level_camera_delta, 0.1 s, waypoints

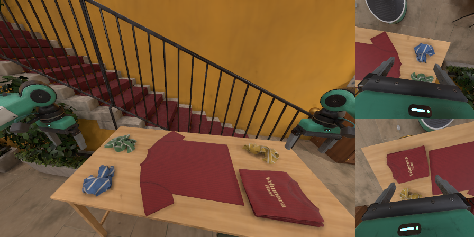R 513 348 348, 0 100 0, -99 0 17, 110. L -429 331 352, 0 100 -1, -98 0 18, 110. Base. Head 10 31. Camera 1592, 0 52 86, 100 0 0

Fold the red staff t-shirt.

R501500499500500500500 L501499498500499500500 B532516507
